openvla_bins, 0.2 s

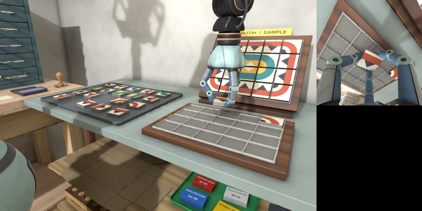R 185 -18 565, 1 95 32, 92 12 -38, 48, tips 0 -28 145, 30 17 146, -30 17 146. Base. Camera 229, -1 -95 -31

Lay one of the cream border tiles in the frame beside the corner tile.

155 136 116 127 151 135 59 128 128 128 128 129 127 128 128 128 128 128 128
